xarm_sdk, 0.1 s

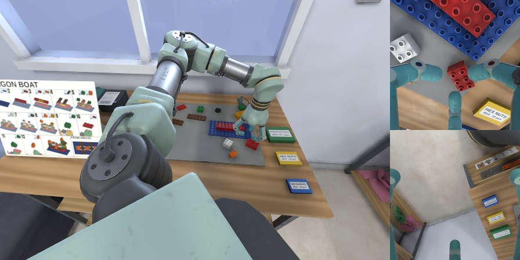R 426 -154 314, 0 0 -100, 0 100 0, 142, tips 0 -82 147, 71 41 147, -71 41 147. L 478 332 60, 0 0 -100, 88 47 0, 36, tips 0 26 133, 22 -13 132, -22 -13 133. Base. Head 59 46. Camera 67 70 542, 35 60 -72, 86 -51 0
right.set_servo_cartesian([425.7, -153.7, 313.8, -180.0, -0.1, -180.0])
right.set_gripper_position(850)
right.move_thumb(0.0, -81.8, 146.7)
right.move_index(70.7, 40.8, 146.7)
right.move_middle(-70.7, 40.8, 146.7)
left.set_servo_cartesian([477.5, 332.2, 59.8, -179.8, -0.2, 117.9])
left.set_gripper_position(214)
left.move_thumb(0.0, 26.1, 132.8)
left.move_index(22.2, -12.9, 132.2)
left.move_middle(-22.4, -13.1, 133.0)
base.move(0.0, 0.0, 0.0)
head.move(59.3, 46.0)

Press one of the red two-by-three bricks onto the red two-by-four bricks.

right.set_servo_cartesian([425.6, -153.5, 313.8, -180.0, -0.2, -180.0])
left.set_servo_cartesian([483.0, 317.0, 39.4, -179.9, 0.0, 115.1])
left.set_gripper_position(217)
left.move_thumb(0.0, 26.9, 132.8)
left.move_index(22.2, -13.0, 132.1)
left.move_middle(-22.4, -13.2, 132.9)
